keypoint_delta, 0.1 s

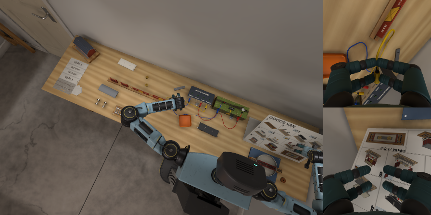R 925 1115 9, 44 88 18, -84 34 41, 21, tips 19 -19 109, 19 19 109, -19 19 109, -19 -18 109. L 116 1186 351, 4 95 31, -17 -30 94, 0, tips 19 5 108, 19 -6 109, -19 -11 108, -19 11 108. Base. Camera 1294, 1 97 25, 100 -1 0

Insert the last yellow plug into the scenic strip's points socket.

R500500500t500500500i500500500m500500500r500500500 L517467500509489523514492525t500491492i500514488m500514489r500486489
